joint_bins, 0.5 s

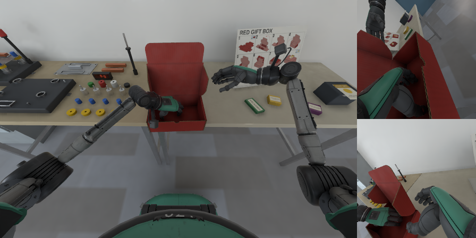R joints 34 31 -4 91 87 -74 18, 555 -166 970, -19 84 -50, 97 22 0, 60, tips 15 9 124, 21 85 125, 4 84 125, -13 85 121, -27 87 109. L joints 40 31 -45 105 48 -65 -27, 504 38 818, 24 7 -97, -34 94 -2, 66, tips 13 -5 125, 19 -84 125, 4 -89 125, -12 -90 122, -27 -91 108. Torso joints 233. Base. Head 0 45. Camera 137 0 1276, 60 0 -80, 0 -100 0

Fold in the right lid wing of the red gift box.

121 124 124 139 115 143 141 159 128 128 128 128 128 128 128 128 128 128 128 128 128 128 128 128 128 128 128 128 128 128 182 128 128 128 128 128 128 128 128 128 128 128 128 128 128 128 128 128 128 128 128 128
